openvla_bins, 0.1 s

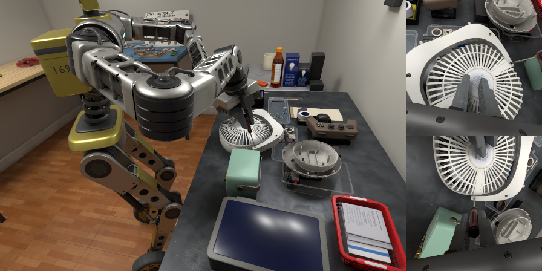R 134 -38 683, 36 73 59, 81 -56 20, 14. L 144 -60 814, 64 76 10, -51 53 -68, 16. Base. Camera 1271, -8 -82 -57

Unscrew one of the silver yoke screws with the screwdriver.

128 128 128 113 97 103 1 128 128 128 128 128 128 38 128 128 128
